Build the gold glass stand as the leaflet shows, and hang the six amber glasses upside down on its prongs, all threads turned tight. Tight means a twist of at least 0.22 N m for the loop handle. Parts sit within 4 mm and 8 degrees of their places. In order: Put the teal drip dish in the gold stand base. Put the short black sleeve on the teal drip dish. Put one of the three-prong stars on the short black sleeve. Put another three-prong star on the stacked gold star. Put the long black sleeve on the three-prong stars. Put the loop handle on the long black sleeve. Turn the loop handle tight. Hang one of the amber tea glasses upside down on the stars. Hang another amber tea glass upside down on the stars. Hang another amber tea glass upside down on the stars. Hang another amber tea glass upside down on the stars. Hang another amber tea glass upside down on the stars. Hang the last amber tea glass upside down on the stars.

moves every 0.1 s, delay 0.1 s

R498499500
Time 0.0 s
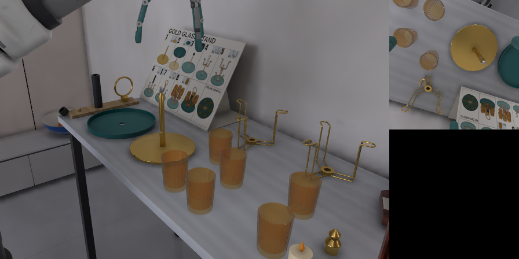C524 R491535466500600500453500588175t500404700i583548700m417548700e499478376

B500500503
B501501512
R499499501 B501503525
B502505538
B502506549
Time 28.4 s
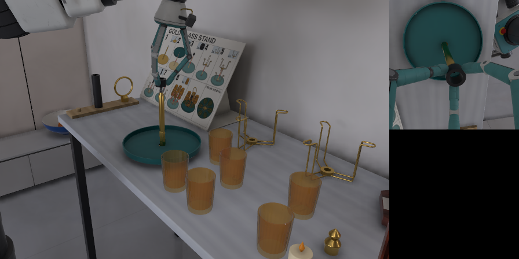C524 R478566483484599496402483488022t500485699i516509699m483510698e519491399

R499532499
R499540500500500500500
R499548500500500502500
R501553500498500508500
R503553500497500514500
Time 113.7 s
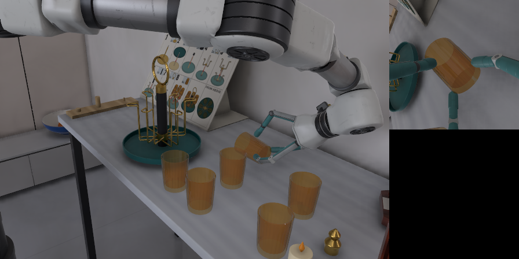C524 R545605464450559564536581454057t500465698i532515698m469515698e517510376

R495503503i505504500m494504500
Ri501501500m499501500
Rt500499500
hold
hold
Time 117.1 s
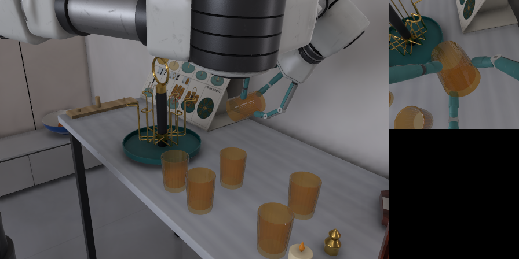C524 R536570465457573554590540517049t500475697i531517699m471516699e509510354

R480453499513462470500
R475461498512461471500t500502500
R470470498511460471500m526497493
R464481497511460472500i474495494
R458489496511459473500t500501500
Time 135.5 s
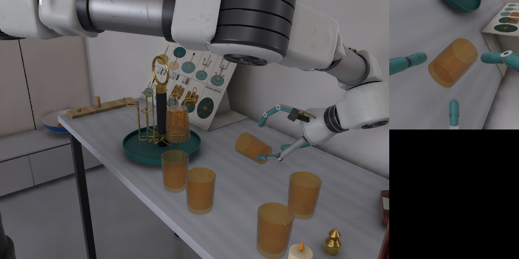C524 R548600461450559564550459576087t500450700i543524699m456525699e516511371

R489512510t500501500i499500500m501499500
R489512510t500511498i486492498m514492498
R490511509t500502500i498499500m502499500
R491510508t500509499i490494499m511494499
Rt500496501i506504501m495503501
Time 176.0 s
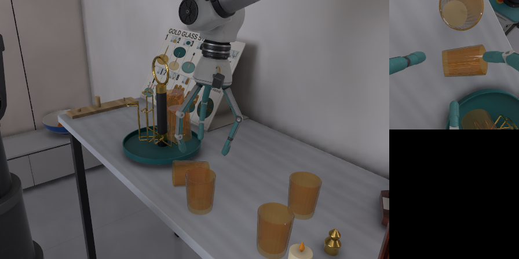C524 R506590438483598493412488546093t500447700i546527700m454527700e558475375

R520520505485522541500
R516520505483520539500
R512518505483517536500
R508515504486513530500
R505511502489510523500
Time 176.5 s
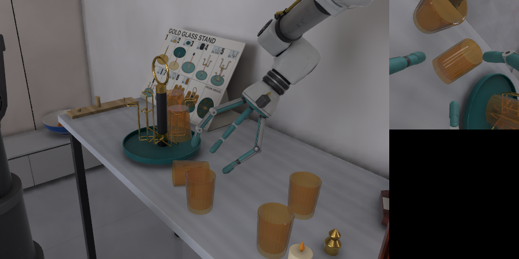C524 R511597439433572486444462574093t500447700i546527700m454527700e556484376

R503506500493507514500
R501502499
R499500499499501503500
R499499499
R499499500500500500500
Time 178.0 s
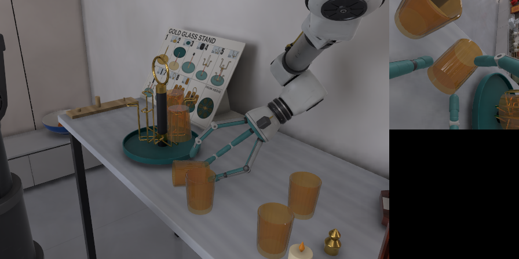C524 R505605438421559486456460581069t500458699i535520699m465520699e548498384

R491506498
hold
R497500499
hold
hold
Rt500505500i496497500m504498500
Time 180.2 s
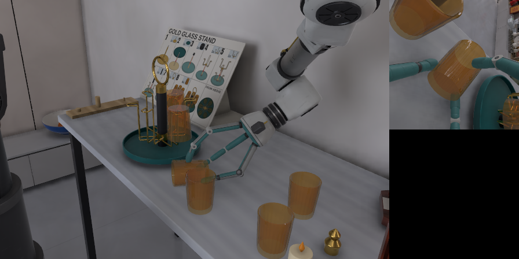C524 R503607438420558486457460581056t500467699i530518698m470519699e548499384

R499492499
R499481499501500498500t500514497m520484494
R496464501503498496500
R492448503507496493500t500515497i486493497m520483494e523461480
R485433508513492488500i491497498e527446472
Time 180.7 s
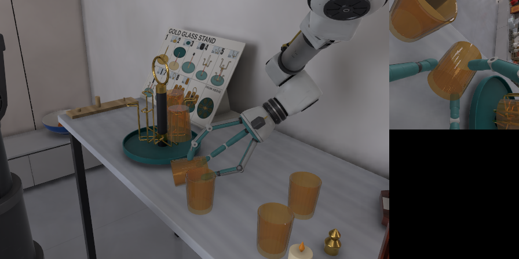C524 R503601438421560486455460580051t500467699i523514698m469519700e552492379

R479424510519489483500e526441469
R474420512523487480500i492497498m519482494e522443468
R470419512525485478500e517448469
R466421514526484477500e511458477
R460425518526483476500i492498498m519481493e505465492
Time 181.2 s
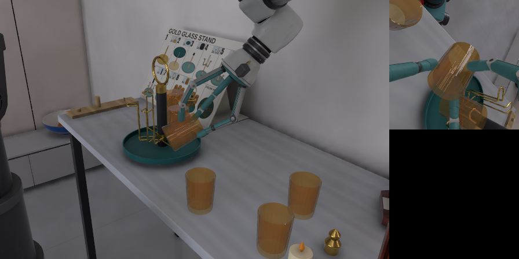C524 R497576443439579493436455562051t500467699i523514698m468518700e560474370

R451438525526481474500e498472516
R441453533525480471500
R434471539524479470500
R429486543522479470500
R428498544520479470500t499515497i494497499m520481493
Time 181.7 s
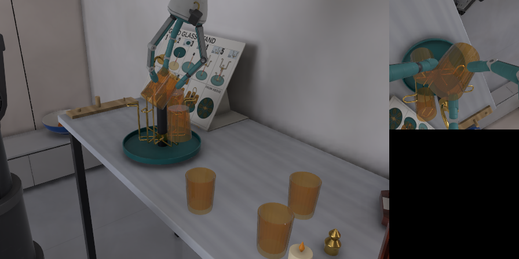C524 R481554455472595511409470527052t500467699i522515698m467518700e558462379

R429505544518480470500e436504599
R437513540515482471500t499515497i495498499e429506590
R449518536513484474500e433506572
R472519524509489482500
R493517513t499515497i496498499m520480493
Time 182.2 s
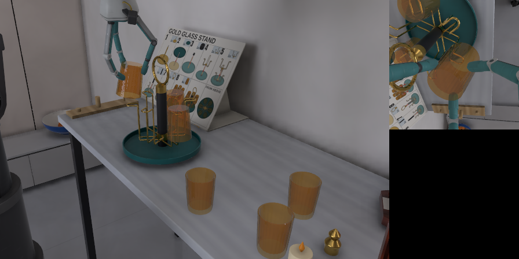C524 R458557474507595530400508498052t500467699i523515698m467518700e534464418

R505510504
R507505500
hold
hold
hold
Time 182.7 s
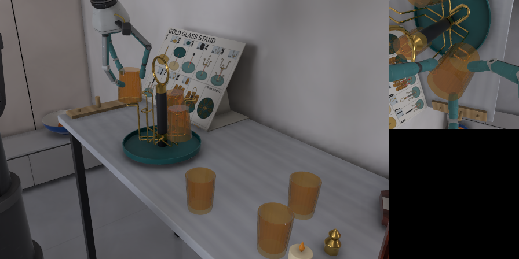C524 R457561478513593535402516493052t500467699i523515698m467517700e529466422

hold
hold
R499507500501500500500
R500516501502500499500
R500527501
R500532500
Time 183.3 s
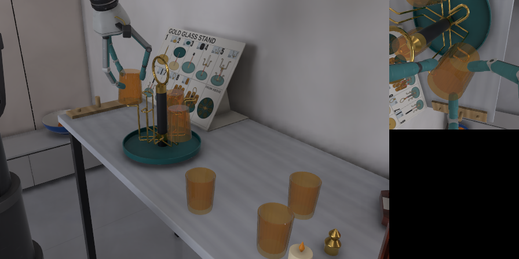C524 R457563478513593536402516493052t500467699i523515698m467517700e529468422

R499534500
R498532499
R499529499
R499524499e498514499
R499519499501500500500e499510499
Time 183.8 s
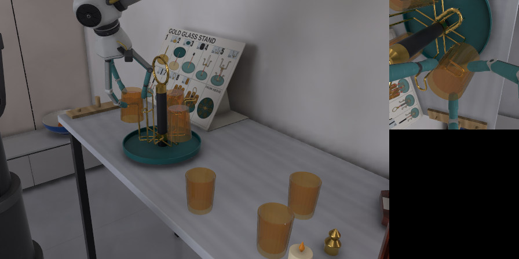C524 R457577478514592536402517494052t500467699i523515698m467517700e527477422

R499514499
R499508499
hold
hold
hold
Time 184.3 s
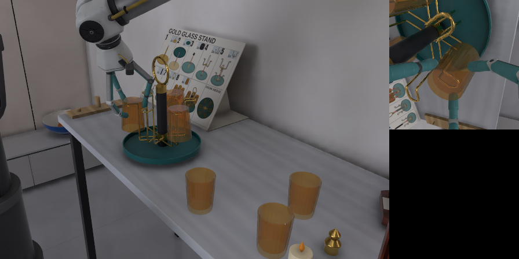C524 R458583478514592537402517494052t500467699i523515698m467517700e526480422

hold
Rt499507499i498499500m510490497
Rt500499500i500500501m500500501
Ri501501500m499500500
Rt500499500i501501500m499500500
Rt500498500i502501500m499500500
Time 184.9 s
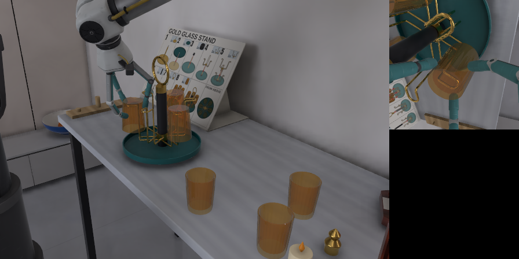C524 R458583478513592537402517494055t500465699i524516699m466519700e526480422

Rt500497500i503501500m498501500
Rt500493500i511505500m494503499
Rm496503499
Ri508504501m499501500
Rm502500500
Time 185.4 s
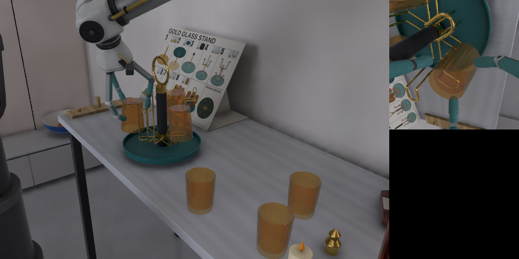C524 R458583478513592537402517494071t500458699i534521699m461522699e526480422

hold
Rt500499501i501500500
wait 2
R498491499t500495500i505502500m495503500
R498481498t500490500i509505500m491505500
R502467492499500502500
R509461484498501505500
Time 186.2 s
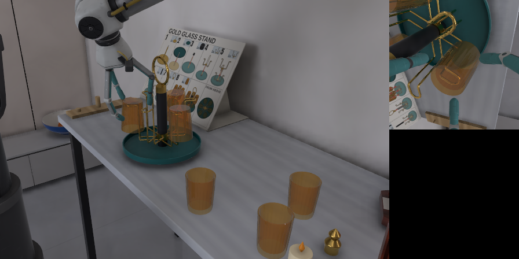C524 R457580478513592537402517494088t500449700i543525700m456525699e527479422

R523471469496502511500
R537488454495503516500e562488435
R548503445493504520500
R552511440493505522500
R553514439492505522500
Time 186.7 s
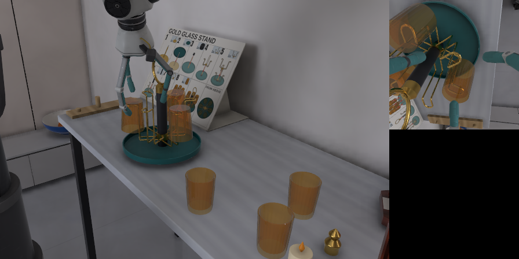C524 R469573463497595531400498497093t500447700i546527700m454526699e544473405

R552515439491505522500
R552515440491505522500e532493395
R552516439490505522500e522492398
R553516439490505522500e513488407
R552516440490505521500e505492417
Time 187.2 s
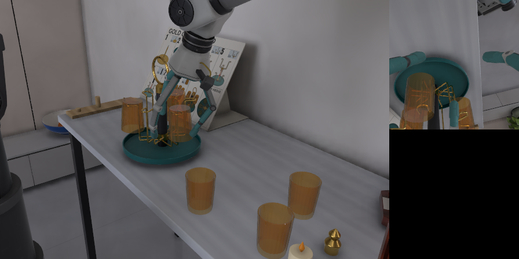C524 R488579437470593521405468505093t500447700i546527700m454526699e561471363

R548514445491505520500
R542513450491504517500
R532509461493503514500
R522506471495502510500
R512503483497501506500
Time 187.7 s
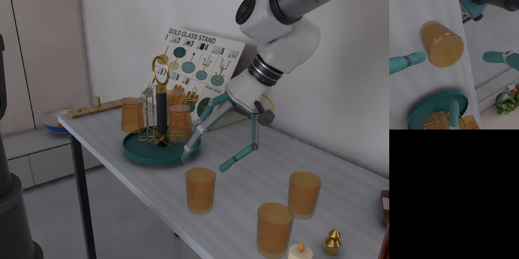C524 R505585416448585513417447516093t500447700i546527700m454526699e562468336

hold
hold
hold
hold
R497507499
R495516499499499499500
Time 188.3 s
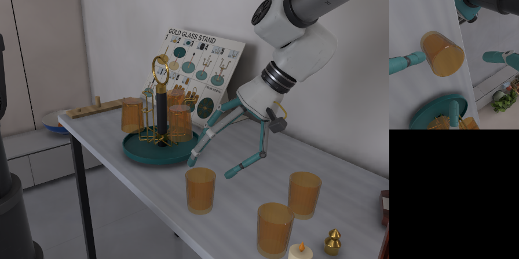C524 R507585413445583512419444517093t500447700i546527700m454526699e562468334

R493525499
R493528500
R494527500
R495524500
R495521500
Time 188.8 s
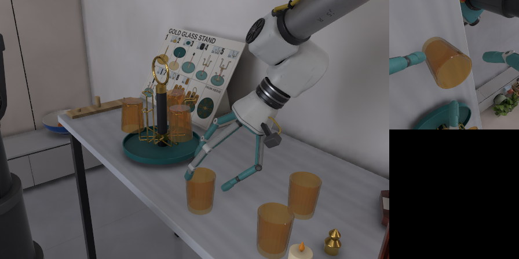C524 R506594413445583511419444517093t500447700i546527700m454526699e562471340

R495519500e500506514
R496513500
hold
hold
hold
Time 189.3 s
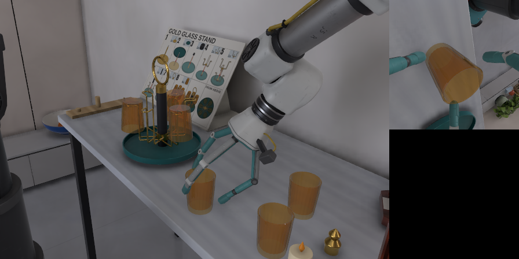C524 R505602413445583511419444517093t500447700i546527700m454526699e562474345

hold
Rt500505500i496497500m504498500
hold
Rt500505500i496497500m504498500
Rt500505500i496498500m504497500
Rt500505500i496498500m504497500
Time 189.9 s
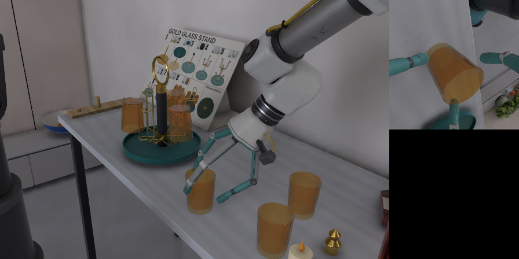C524 R505602413446583511419444517084t500452700i542524700m458524699e562474345

Rt500505500i496498500m504498500
Rt500505500i496498500m504498500
Rt500505500i496498500m504498500
Rt500505500i496498500m504498500
Rt500501500i496497500m504498500
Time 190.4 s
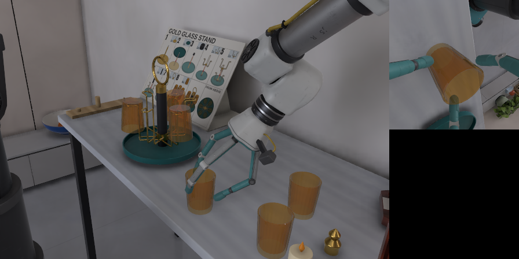C524 R505602413446583511419444517069t500460700i536521700m464521699e562474345

Ri496497500m504498500
Ri495497500m500499500
Rt500506499i494497499m505497499
Rt500513497i487493497m514492497
Rt500518496i479488494m522488495
Ri478488494m523487494
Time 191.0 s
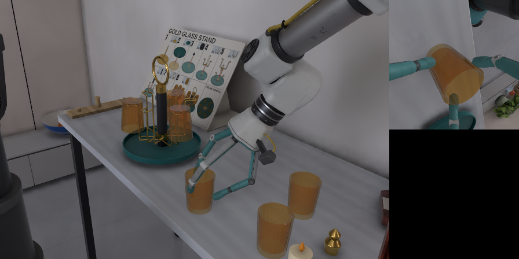C524 R505602413446583511419444517061t500464699i532518700m466519699e562474345

hold
hold
R499490499
R498481500500500498500
R494471502498500491500
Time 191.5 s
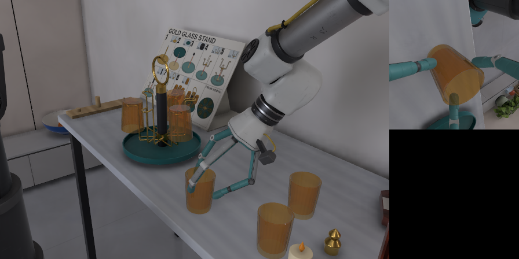C524 R505601413446583511419445517059t500465699i531517699m467519699e562474345

R488466505496500482500i478492494m523489494e500494489
R482469508494500472500
R479476512493500464500
R477484515493500459500
R476491519493501454500
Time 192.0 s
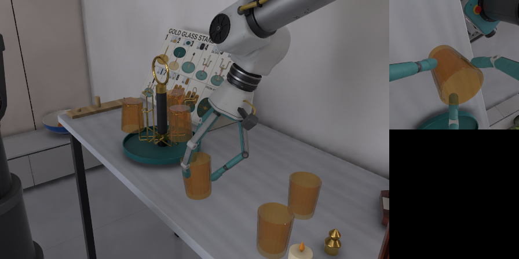C524 R502592414468595504407468519058t500466699i530516699m467518699e562472345

R475497519493501452500
R475504517493501451500i478493495m523490495
R476511515492500451500
R478520513492500450500
R480524511491500452500e401555594
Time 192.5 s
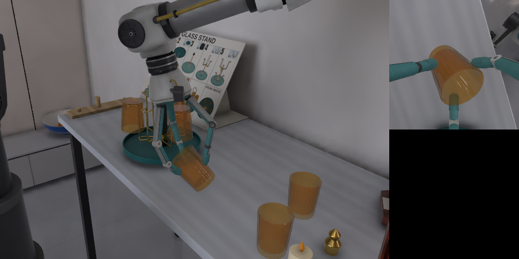C524 R497592420531595492407532520058t500467698i530517699m466519699e549487390

R481526509492499455500e398544577
R484522507494499462500e406529560
R488517505496499471500t500511498i477492494e422515545
R492510504497500481500e446506529
R496505502m524490494e470501515
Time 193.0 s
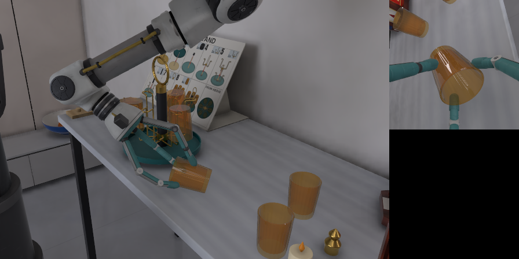C524 R494600423578560483441580512057t500468698i530518699m466519699e511504422

hold
hold
hold
Rt500510498i477493494m525490494
R499499500
